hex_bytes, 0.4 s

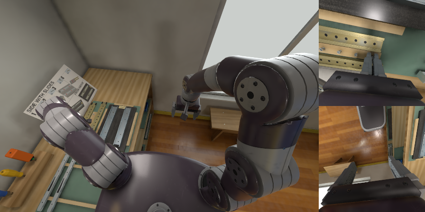R 121 557 319, 0 100 0, -99 0 15, 94. L -518 848 364, -1 100 1, -14 1 -99, 8. Base. Camera 889, 0 83 56, 100 0 0

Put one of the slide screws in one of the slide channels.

80080080080080080000081F7FD665800800800EF5800800800
